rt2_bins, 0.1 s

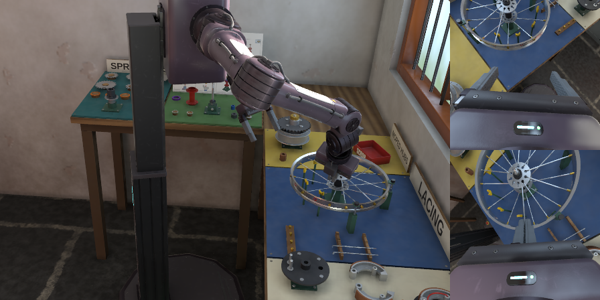R 402 -349 177, 20 43 -88, 67 -71 -20, 1. L 283 -49 176, 34 -56 -76, -86 -52 0, 110. Base. Camera -196 -1453 952, 21 84 -50, 98 -22 4

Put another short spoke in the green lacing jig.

0 129 138 129 127 129 153 254 128 128 128 128 128 128 0 128 128 128
